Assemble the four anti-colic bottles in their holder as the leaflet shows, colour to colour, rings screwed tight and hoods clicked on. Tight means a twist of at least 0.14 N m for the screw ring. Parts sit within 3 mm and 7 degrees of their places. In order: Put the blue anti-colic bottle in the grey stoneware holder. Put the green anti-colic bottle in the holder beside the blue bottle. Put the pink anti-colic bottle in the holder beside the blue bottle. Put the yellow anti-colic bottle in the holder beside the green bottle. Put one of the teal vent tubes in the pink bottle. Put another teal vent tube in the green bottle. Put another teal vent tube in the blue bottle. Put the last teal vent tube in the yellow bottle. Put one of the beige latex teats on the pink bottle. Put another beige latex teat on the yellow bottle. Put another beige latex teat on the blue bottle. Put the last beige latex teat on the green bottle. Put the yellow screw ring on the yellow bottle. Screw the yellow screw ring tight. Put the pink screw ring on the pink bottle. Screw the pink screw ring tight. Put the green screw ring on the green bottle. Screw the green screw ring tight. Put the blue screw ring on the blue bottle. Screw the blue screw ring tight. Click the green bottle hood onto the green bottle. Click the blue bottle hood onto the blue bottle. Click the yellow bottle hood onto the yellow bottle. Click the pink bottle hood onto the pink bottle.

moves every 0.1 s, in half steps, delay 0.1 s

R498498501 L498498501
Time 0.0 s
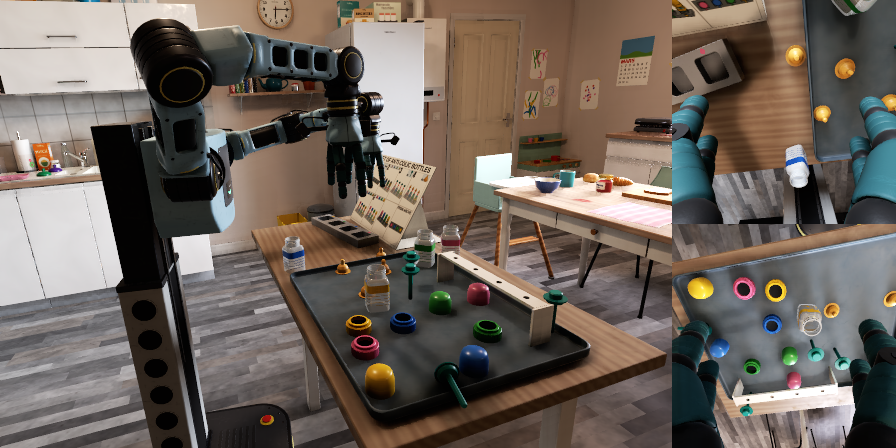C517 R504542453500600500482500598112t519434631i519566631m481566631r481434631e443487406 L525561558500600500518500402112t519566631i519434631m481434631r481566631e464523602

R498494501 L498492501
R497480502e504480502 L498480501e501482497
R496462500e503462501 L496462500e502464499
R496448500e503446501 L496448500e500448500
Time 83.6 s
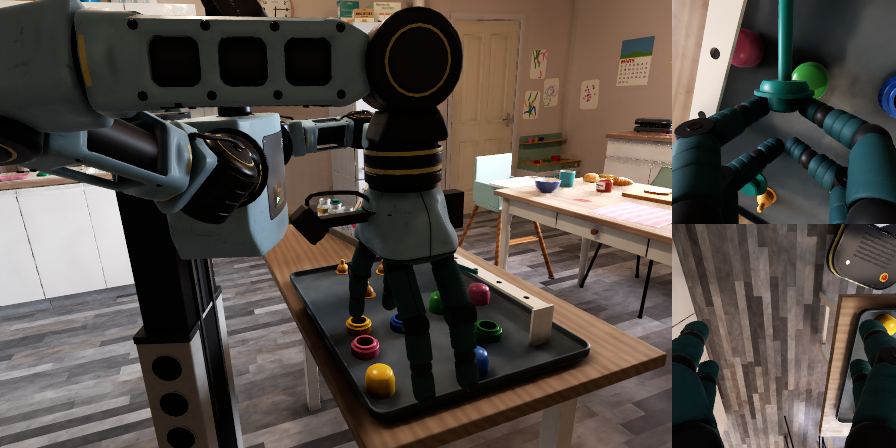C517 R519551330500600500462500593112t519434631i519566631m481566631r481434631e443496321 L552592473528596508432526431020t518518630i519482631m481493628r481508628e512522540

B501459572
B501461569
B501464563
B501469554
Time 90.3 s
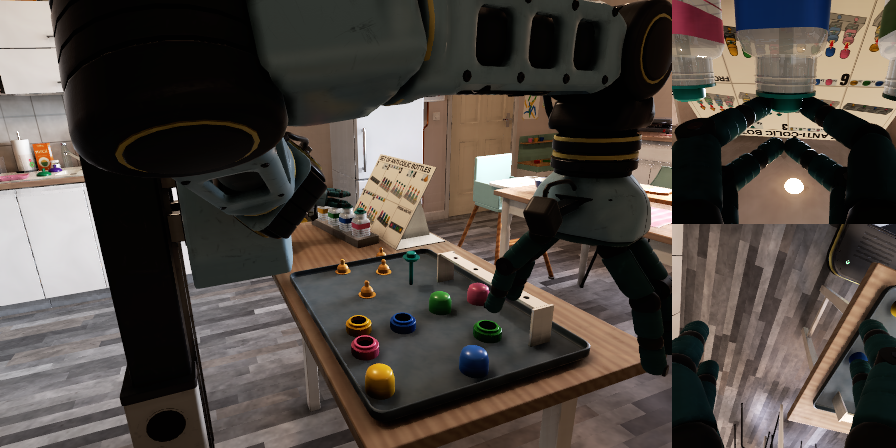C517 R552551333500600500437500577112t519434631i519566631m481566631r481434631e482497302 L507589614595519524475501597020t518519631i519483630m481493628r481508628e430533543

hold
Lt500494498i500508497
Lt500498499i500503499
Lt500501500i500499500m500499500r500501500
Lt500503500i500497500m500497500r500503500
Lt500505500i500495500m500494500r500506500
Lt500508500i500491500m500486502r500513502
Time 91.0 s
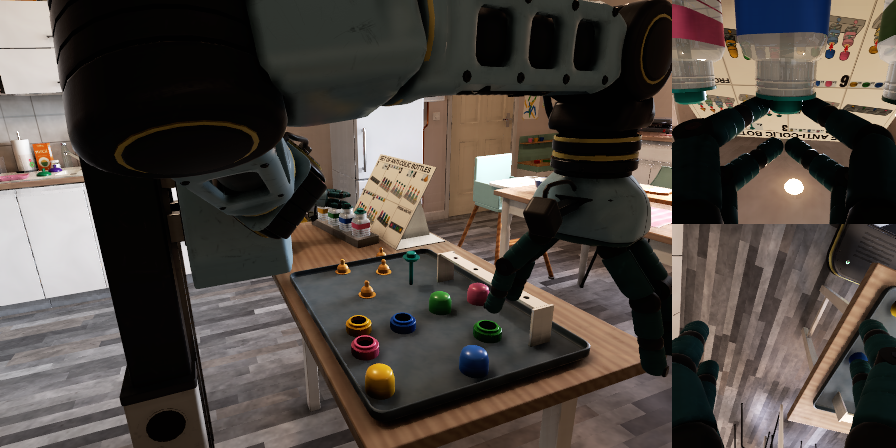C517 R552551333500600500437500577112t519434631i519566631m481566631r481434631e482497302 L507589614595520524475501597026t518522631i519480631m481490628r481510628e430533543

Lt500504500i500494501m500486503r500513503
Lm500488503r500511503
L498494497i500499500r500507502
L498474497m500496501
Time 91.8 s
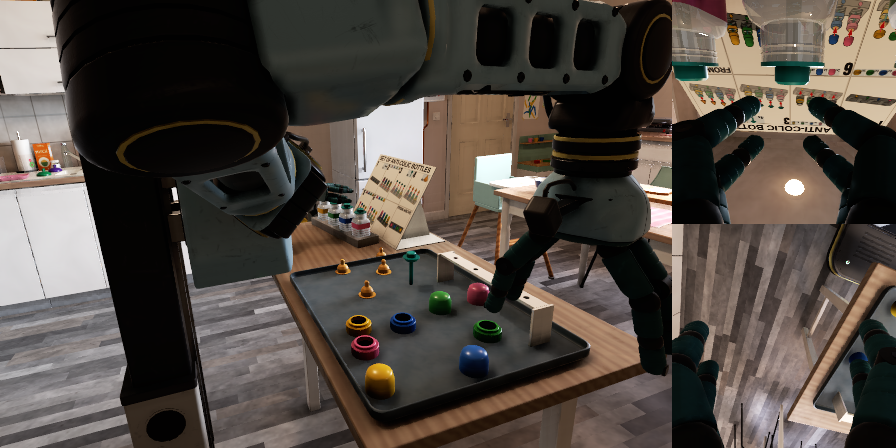C517 R552551333500600500437500577112t519434631i519566631m481566631r481434631e482497302 L508582610594522525474499597036t518526631i519474631m481475631r481525631e422528542

L540482366524512537500
L549494345539522551500
L549500342551530560500
L542500365557538562500
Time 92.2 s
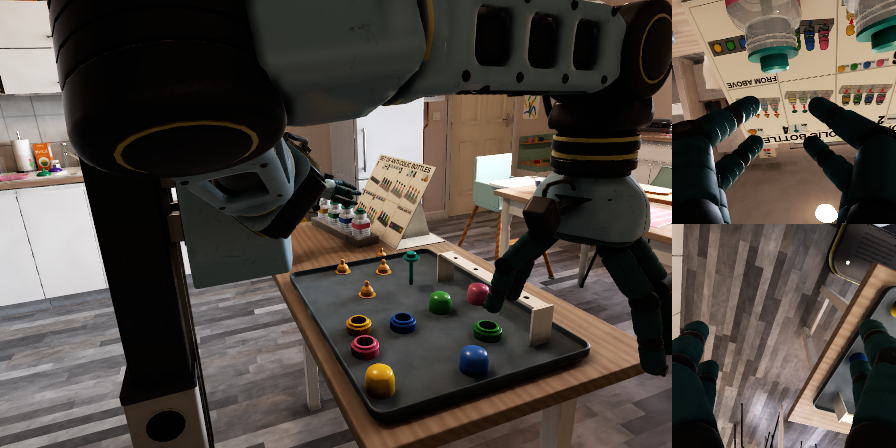C517 R552551333500600500437501577112t519434631i519566631m481566631r481434631e482497302 L515581587588541523486477596036t518526631i519474631m481475631r481525631e412520537

L533500390556540557500
L531502406554544554500
L533504409557554555500
L536504403560566560500
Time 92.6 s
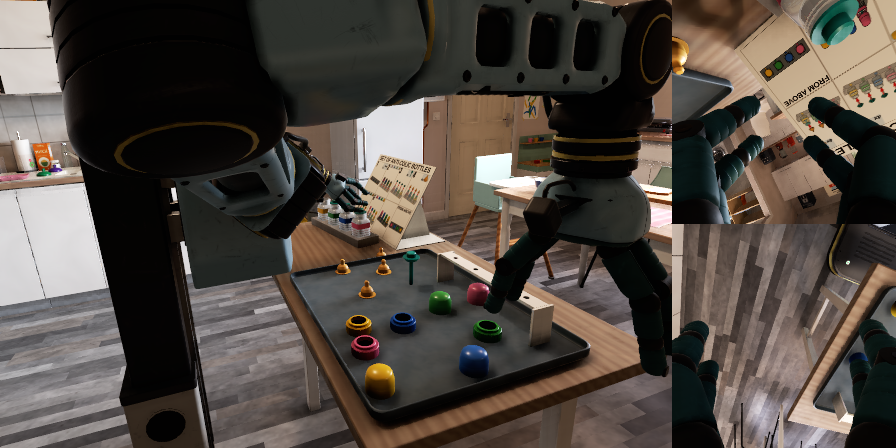C517 R552551333500600500437501577112t519434631i519566631m481566631r481434631e482497302 L519581571577561521519447583036t518526631i519474631m481475631r481525631e419503537

L541506395563578565500
L541508391562588568500
L536510403552580558500
L524510426534564543500
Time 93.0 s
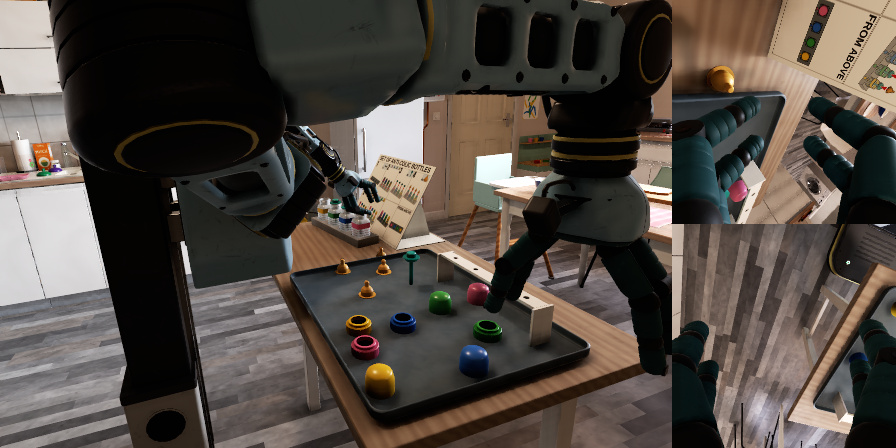C517 R553551333500600500437501577112t519434631i519566631m481566631r481434631e482497302 L525582555559579516568440541036t518526631i519474631m481475631r481525631e445481529

L515506450522546529500
L508502465516538523500
L506500471514534520500e535486480
L508500470514532520500e520494491
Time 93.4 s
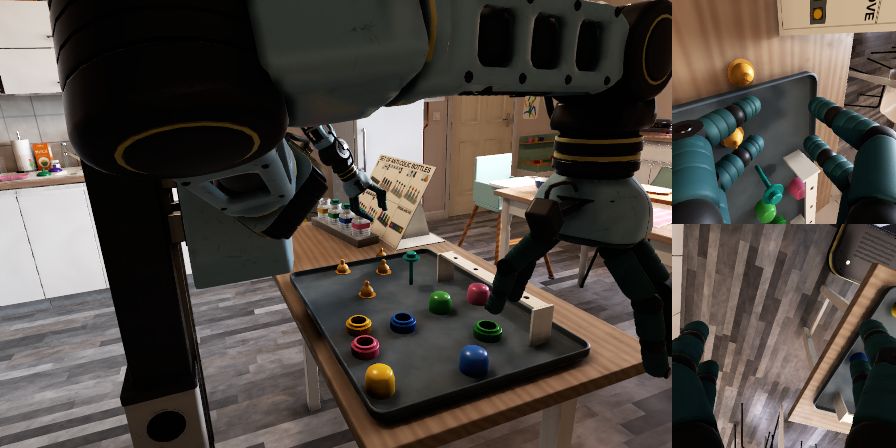C517 R552551333500600500437501577112t519434631i519566631m481566631r481434631e482496302 L527584547550586512584448515036t518526631i519474631m481475631r481525631e456476523

L511502463518540522500e512502500
L520504442524562533500e507516512
L528506417528586544500e506538534
L535506397529604550500e511566554
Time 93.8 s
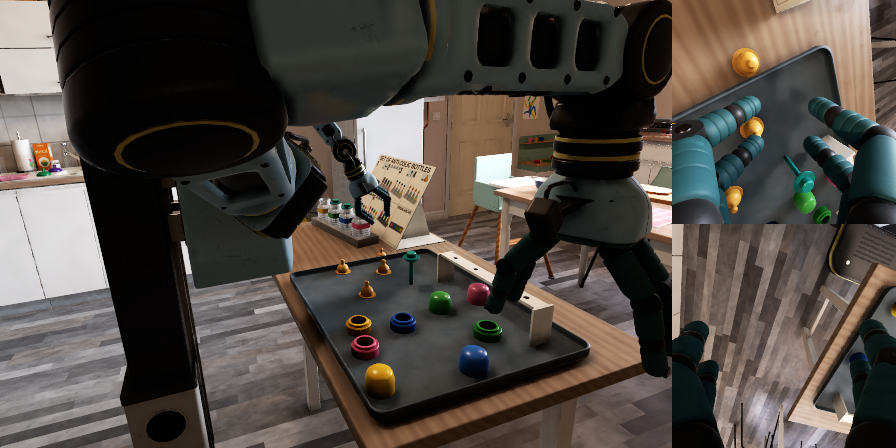C517 R552551333500600500437500577112t519434631i519566631m481566631r481434631e482497302 L530585538538592508592464482036t518526631i519474631m481475631r481525631e458478524

L542504385526614552500e531584558
L547502373516616548500e560590544
L548506363509612543500e586578517
L546512360501600537500e602562489
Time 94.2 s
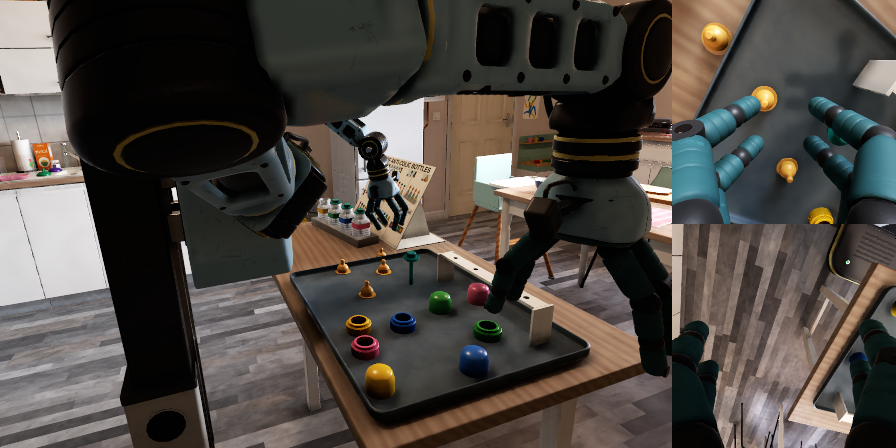C517 R552551333500600500437501577112t519434631i519566631m481566631r481434631e482497302 L537586518513599504567494426036t518526631i519474631m481475631r481525631e467490531

L539522371496582530500e600554477
L526536406495556519500e575552482
L514542444496534509500e550544490
L504534475
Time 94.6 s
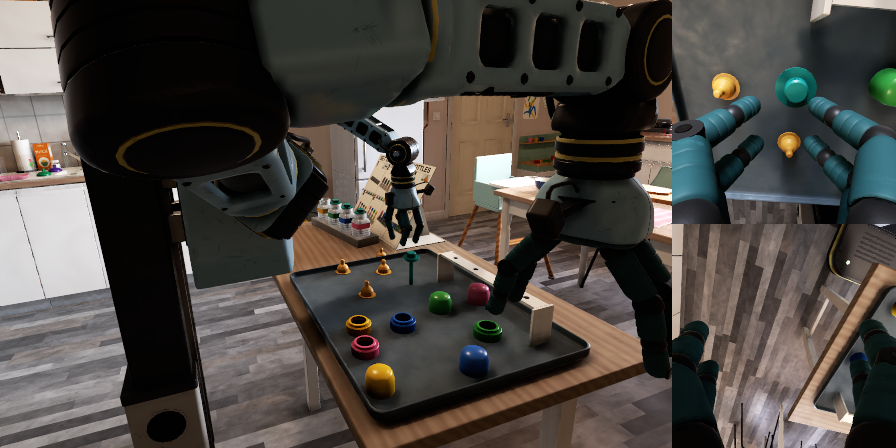C517 R553552333500600500437500577112t519434631i519566631m481566631r481434631e482497302 L542591501500600501536501407036t518526631i519474631m481475631r481525631e480498527

hold
L498506497497502499500
hold
hold
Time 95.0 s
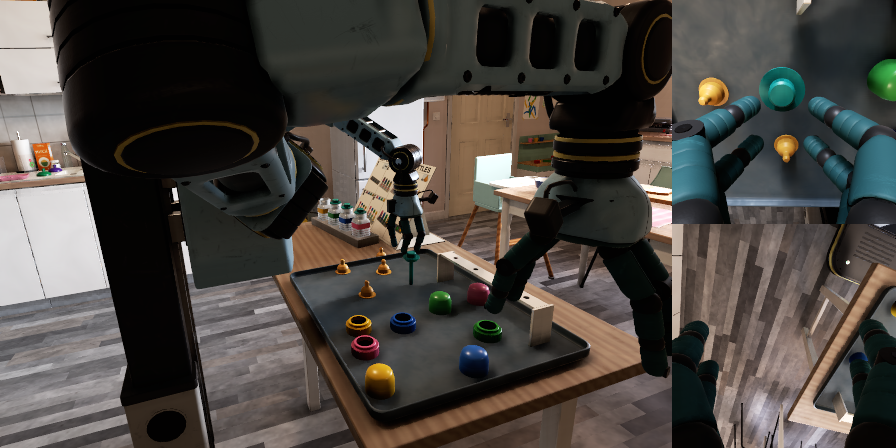C517 R552551333500600500437500577112t519434631i519566631m481566631r481434631e482497302 L542593499500600500533500406036t518526631i519474631m481475631r481525631e482500527

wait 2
L497500502
L496500505
L496500505
hold
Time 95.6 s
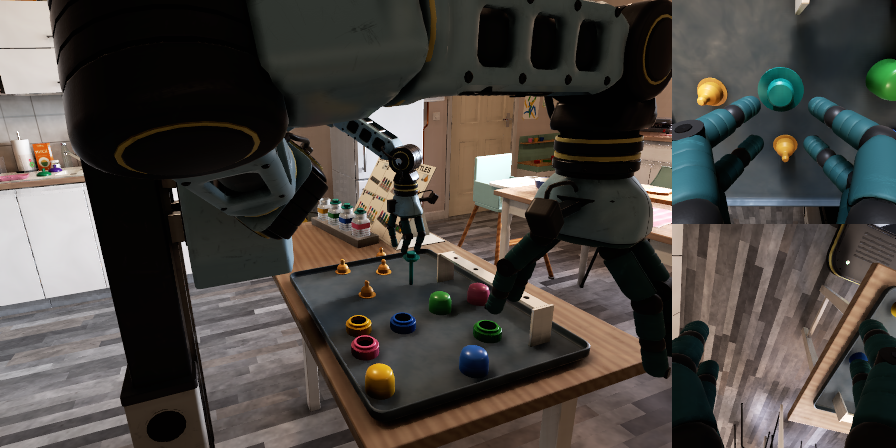C517 R552551333500600500437500577112t519434631i519566631m481566631r481434631e482497302 L542593500500600500533500406036t518526631i519474631m481475631r481525631e481500528

hold
hold
L497514502
L496530505
L496536505
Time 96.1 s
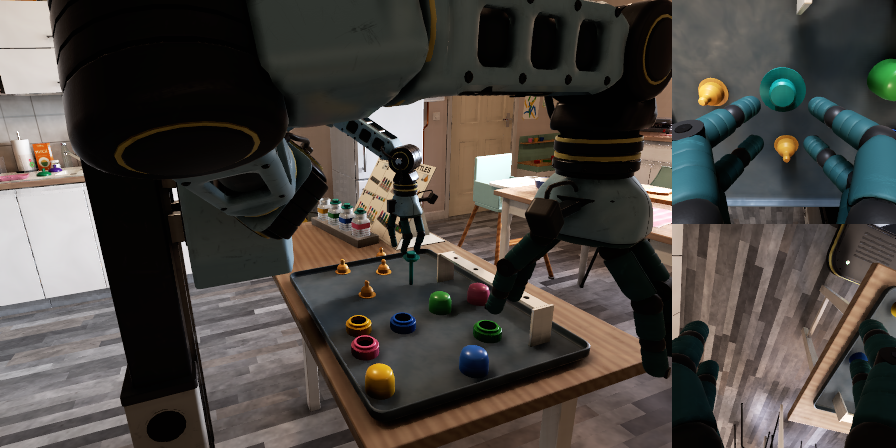C517 R552551333500600500437500577112t519434631i519566631m481566631r481434631e482497302 L542594500500600500533500406036t518526631i519474631m481475631r481525631e482501528

L495534503
L497522502
hold
hold
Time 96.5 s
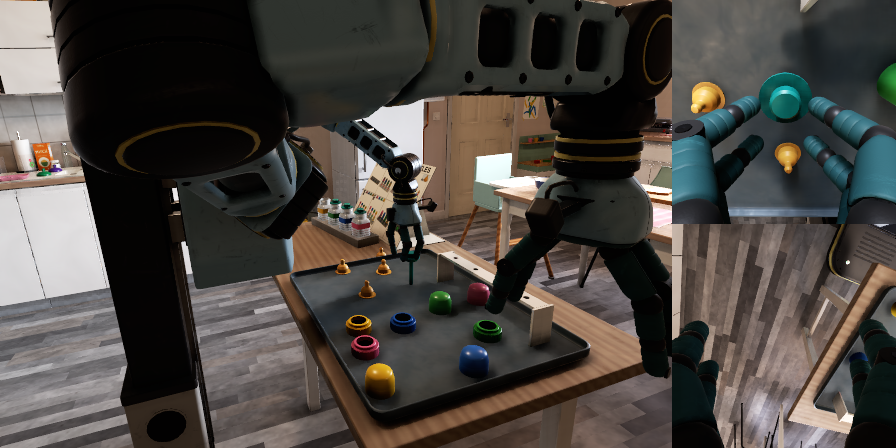C517 R553552333500600500437500577112t519434631i519566631m481566631r481434631e482497302 L542600500500600500533500406036t518526631i519474631m481475631r481525631e483503527

Lt500494500i500505500m500505500r500495500
Lt500489500i500510500
Lt500495500m500505500r500495500
Lt500494500i500499500m500505500r500495500
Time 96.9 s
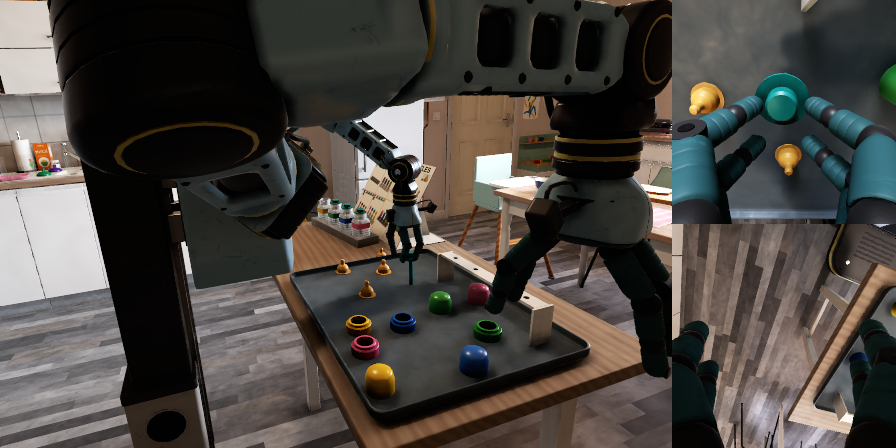C517 R552551333500600500437500577112t519434631i519566631m481566631r481434631e482497302 L542600500500600500533500406025t518520631i519479631m481478631r481521631e483503527

Lt500499500m500505500r500495500
Lt500497499i500505499m500503499r500497499
Lt500495498i500511498m500506498r500494498
Lt500492497i500515496m500509496r500491496
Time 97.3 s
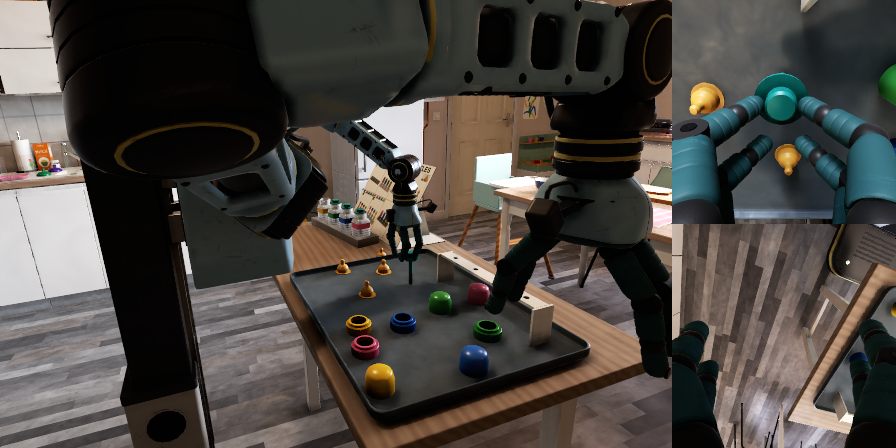C517 R553552333500600500437500577112t519434631i519566631m481566631r481434631e482497302 L542600500500600500533500406025t518519631i519478631m481483631r481517631e483503527

hold
Li500515495
hold
hold
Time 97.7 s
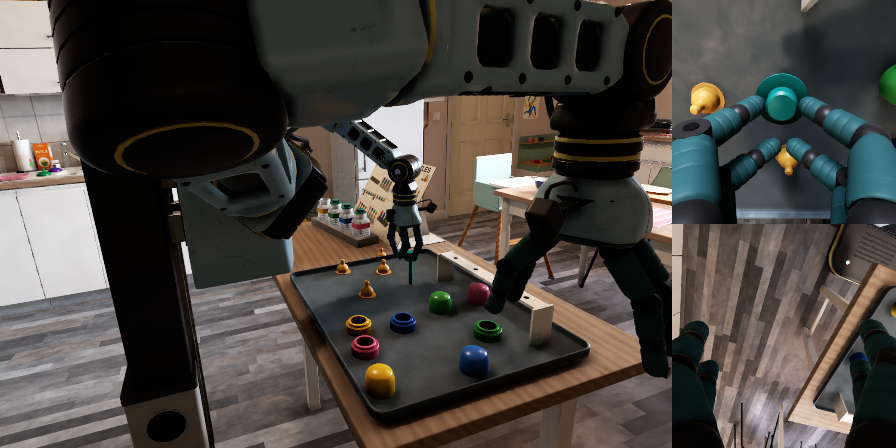C517 R552551333500600500437500577112t519434631i519566631m481566631r481434631e482497302 L542600500500600500533500406024t518519631i519478632m481491627r481509627e483503527

B499502497
B495510488
B490521475
B485532463
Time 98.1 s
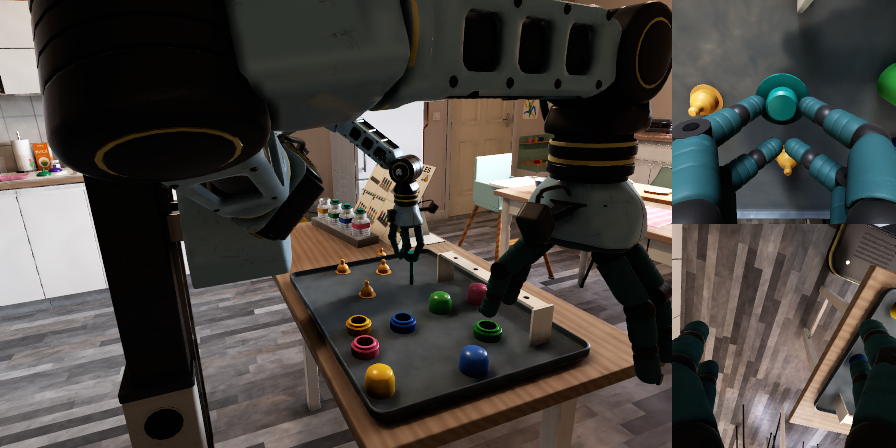C517 R547552332500600500440500580112t519434631i519566631m481566631r481434631e474496304 L542600499500600501529501404024t518519631i519478632m481491627r481508627e484503529

B480541452
B477549443
B475554436
B474558432
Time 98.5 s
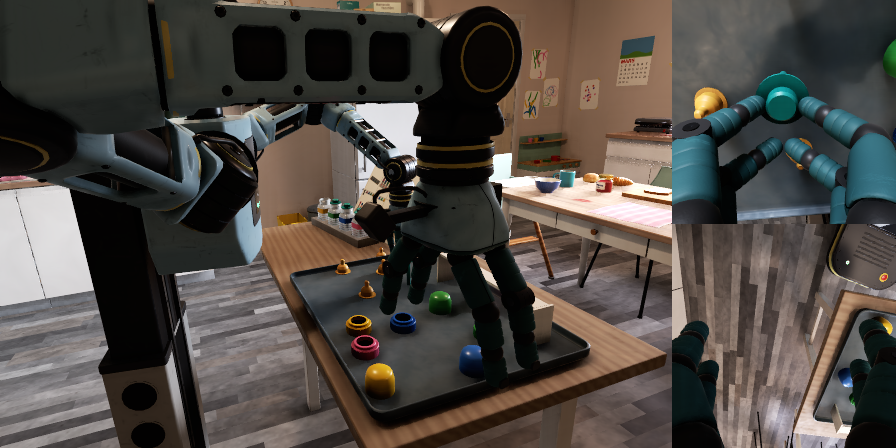C517 R515551334500600500454500589112t519434631i519566631m481566631r481434631e440496318 L539600500500600500513500401024t518519631i519478632m481491627r481508627e487503538

B474559431
B475557432
B476553437
B478548443
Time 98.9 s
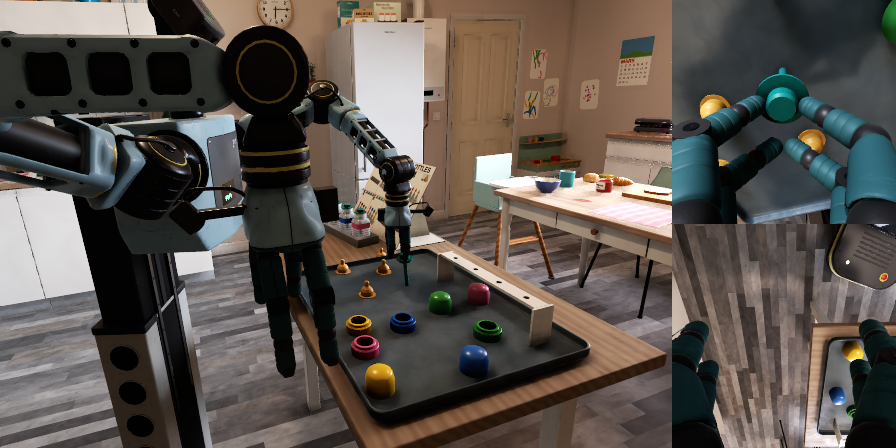C517 R480551342500600500472500596112t519434631i519566631m481566631r481434631e403497341 L536600500500600500493500400024t518519631i519478632m481491627r481508627e494503547

B481541452
B485531463
B490520476
B496509489
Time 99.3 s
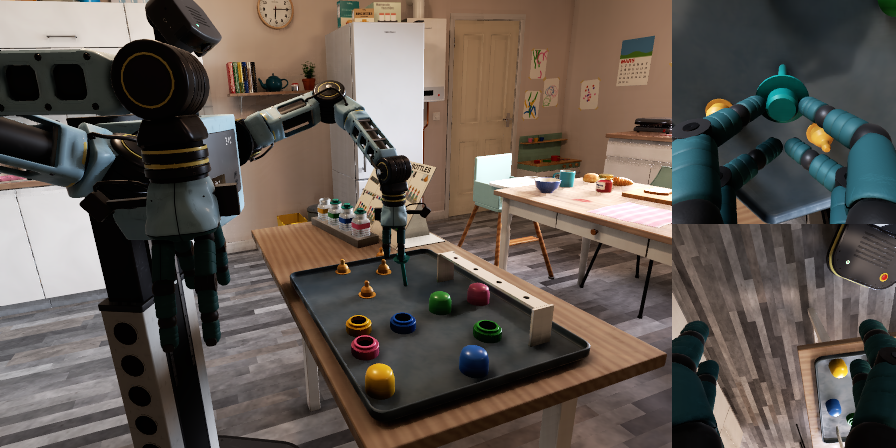C517 R460551350500600499484501599112t519434631i519566631m481566631r481434631e384497358 L535600501500600500481500402024t518519631i519478631m481491627r481508627e498503552

hold
hold
hold
hold
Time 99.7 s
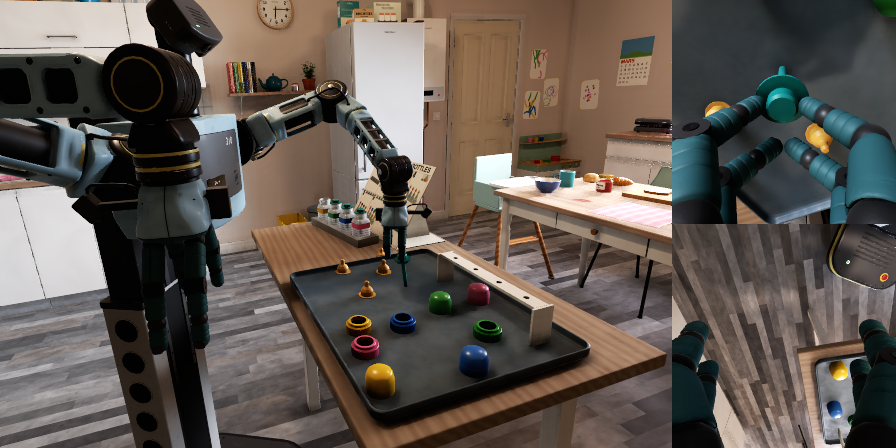C517 R460552349500600500484500599112t519434631i519566631m481566631r481434631e384497358 L535600499500600500481500402024t518519631i519478631m481491627r481508627e498503552

L496500505
hold
hold
hold
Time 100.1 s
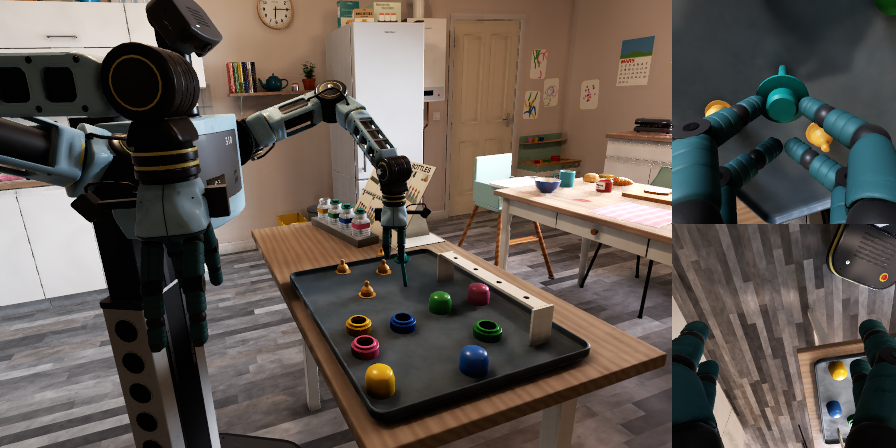C517 R460551350500600500484500599112t519434631i519566631m481566631r481434631e384497358 L535600500500600500481500402024t518519631i519478631m481491627r481508627e498503552

L498472501
L499442505500496500500
L496402521500488500500
L493380543500476500500
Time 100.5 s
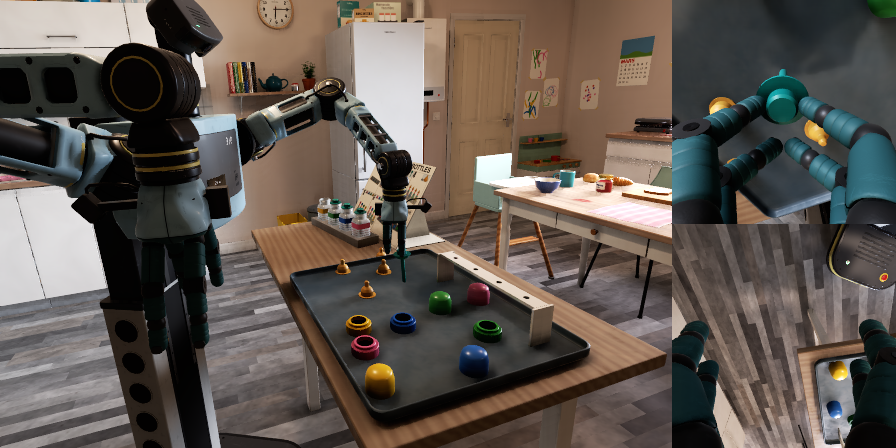C517 R460552350500600500484500599112t519434631i519566631m481566631r481434631e383497358 L535592500500600500483500401024t518519631i519479631m481491627r481508627e496499555

L487380581500466500500
L482396617500458500500e418478598
L476422646501452502500e407502612
L471444660499448503500e401526613
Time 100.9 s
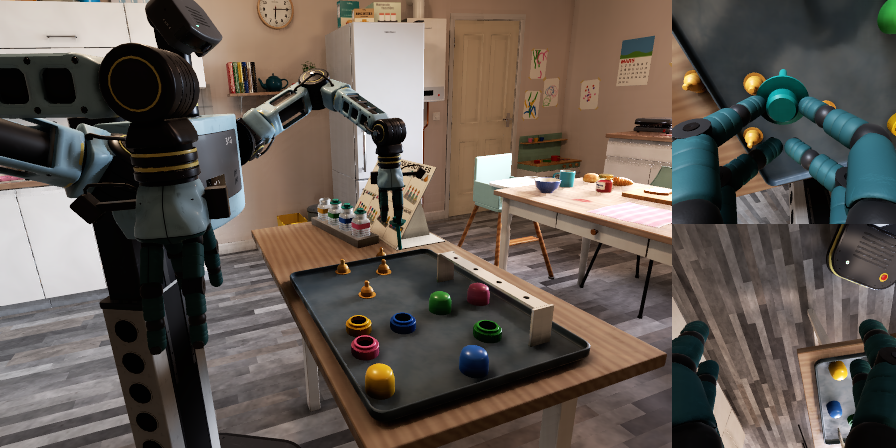C517 R460552349500600500484500599112t519434631i519566631m481566631r481434631e384497358 L533574516501600500504499400024t518519631i519479631m481491627r481508627e483494570

L467462667501444502500e398550610
L461474668501440502500
L457482668502438503500
L454486668502436503500
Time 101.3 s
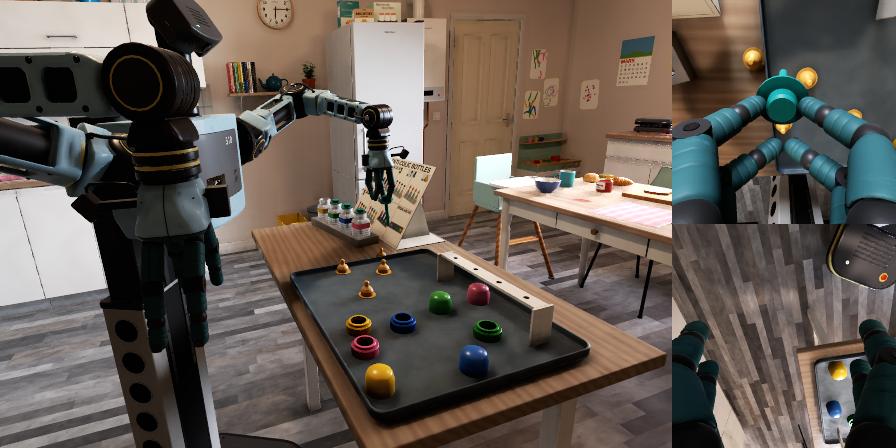C517 R460551350500600500484500599112t519434631i519566631m481566631r481434631e384496358 L528568544502600499536498407024t518519631i519479631m481491627r481508627e465506589

L453488662502436503500e422712545
L451492658502434503500e439698515
L445494659503432505500e439642498
L438492663505430504500e434574499
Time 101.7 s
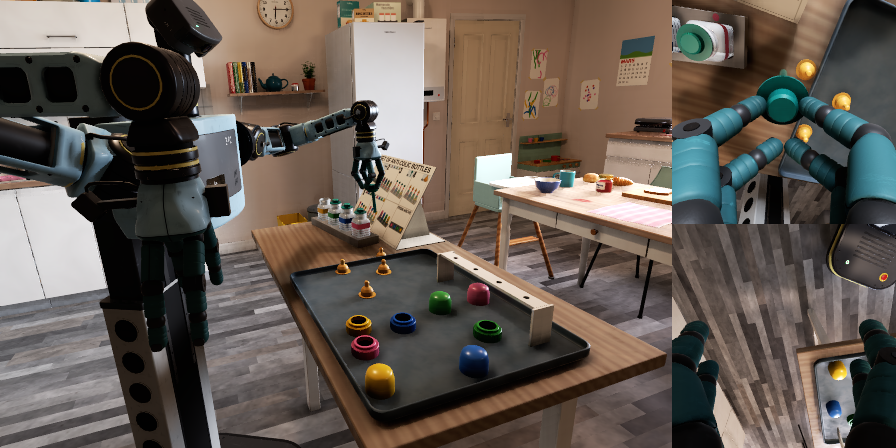C517 R460551350500600500484500599112t519434631i519566631m481566631r481434631e384497358 L522566570502600497567497426024t518519631i519479631m481492627r481508627e453538594

L432488666505430504500e429528504
L428486667505432504500e429496509
L427484665505434504500e436482509
L426484663505436504500e447476508
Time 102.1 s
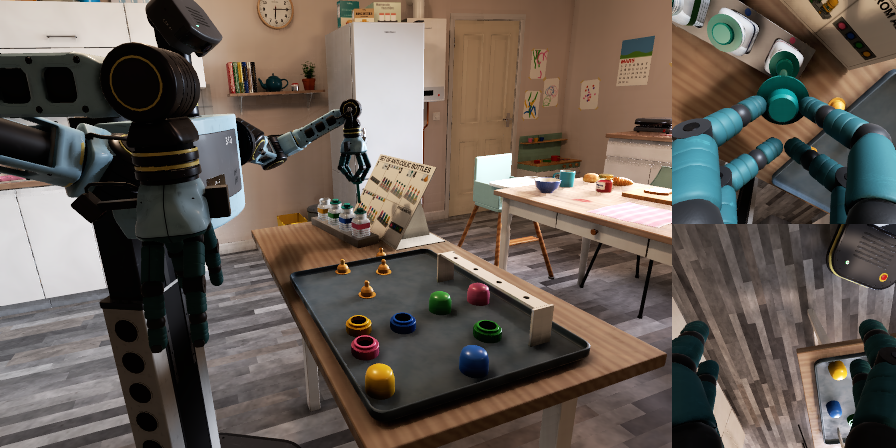C517 R460551350500600500484500599112t519434631i519566631m481566631r481434631e384497358 L512564597502600498590498456024t518519631i519479631m481492627r481508627e441541595

L424482660504438502500e455476506
L423484658504442502500e465476504
L419486656504446502500e476480502
L417490652504450502500
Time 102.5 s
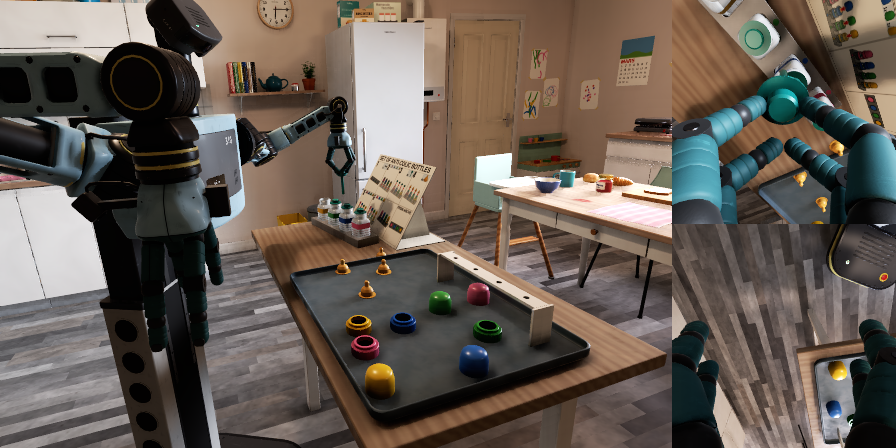C517 R460551350500600500484500599112t519434631i519566631m481566631r481434631e384497358 L500562623501600499599498488024t518519631i519479631m481492627r481508627e435537596

L417508640504454502500
L424528625504460502500
L443548589504472502500
L464556553504482502500
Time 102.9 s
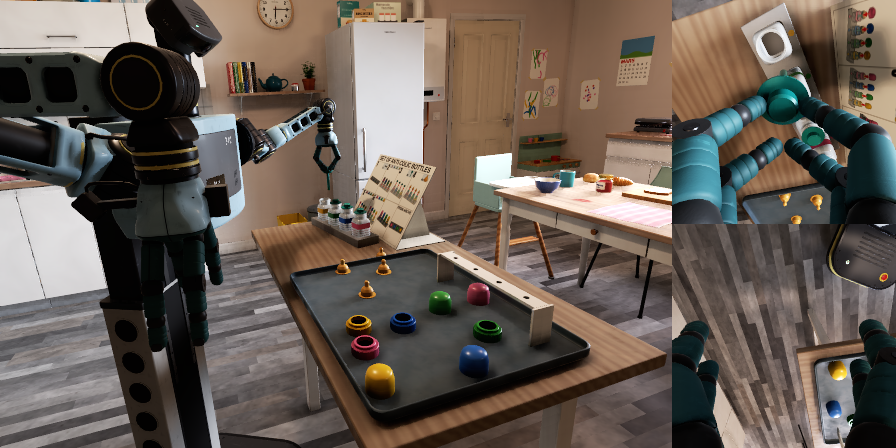C517 R460551350500600500484500599112t519434631i519566631m481566631r481434631e384497358 L488565644501600499599499511024t518519631i519479631m481492627r481508627e435536596

L482544524
hold
hold
hold
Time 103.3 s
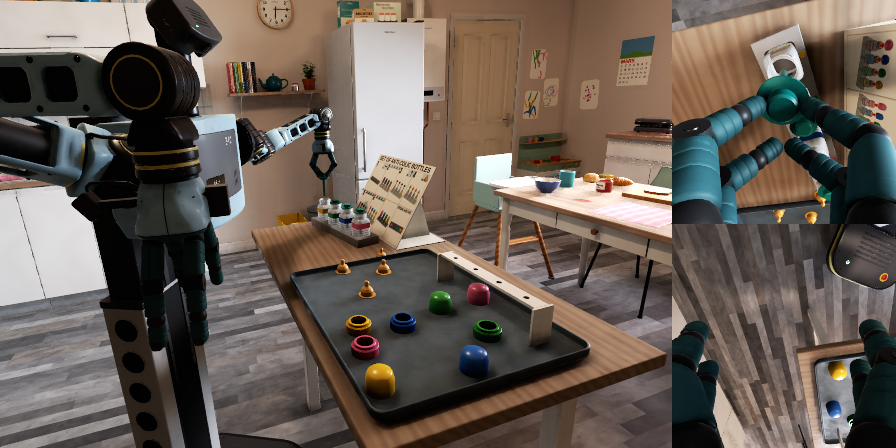C517 R460551350500600500484500599112t519434631i519566631m481566631r481434631e384497358 L486571647500600500599500515024t518519631i519479631m481492627r481508627e434537596

L497500499502500499500
hold
hold
hold
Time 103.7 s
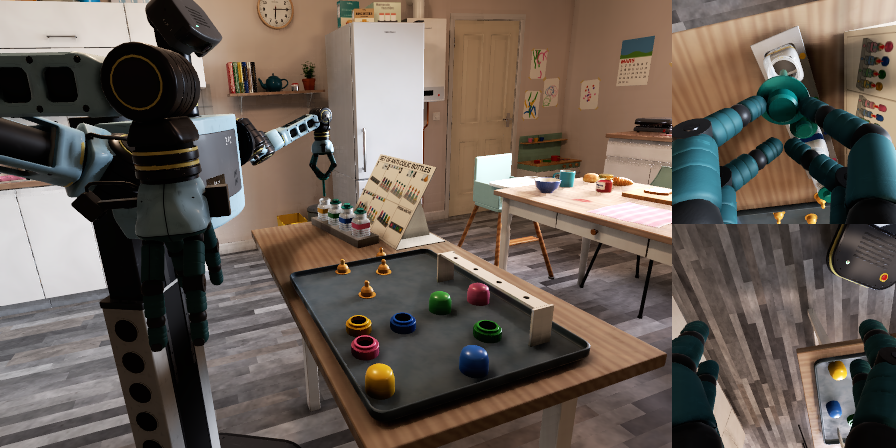C517 R460551350500600500484500599112t519434631i519566631m481566631r481434631e384497358 L486571647500600500599500515024t518519631i519479631m481492627r481508627e434537596

L500520500496500498500
L500544500492500498500
L498572501
L498586501495500499500
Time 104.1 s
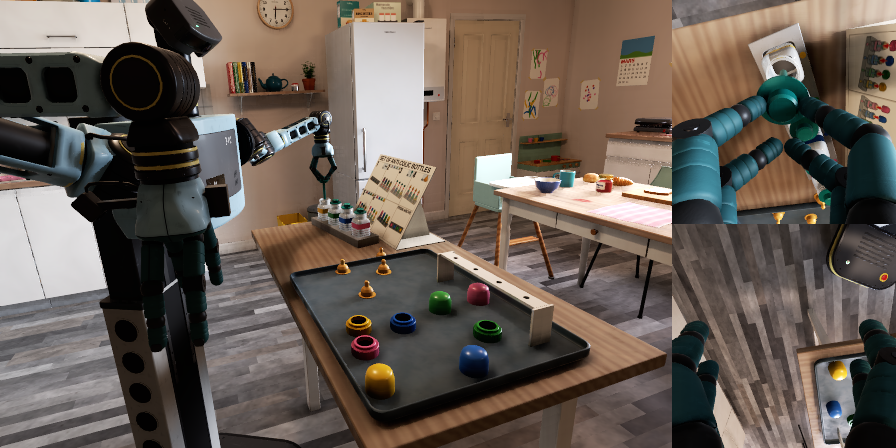C517 R460551350500600500484500599112t519434631i519566631m481566631r481434631e384497358 L486577647501600497599499515024t518519631i519479631m481492627r481508627e434538596

L497586499
L499574498
L499556498
L499540498
